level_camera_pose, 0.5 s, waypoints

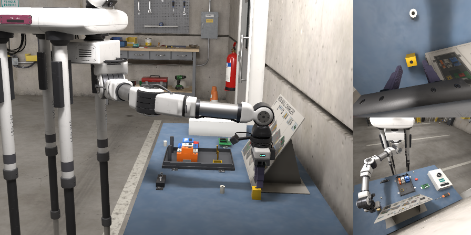R 275 522 1250, 1 100 0, 8 -1 100, 53. Base. Camera 584, 0 24 97, 100 -1 0
R569631563501600500508499600053 B500500500

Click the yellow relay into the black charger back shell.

R567637563501600500509500600041
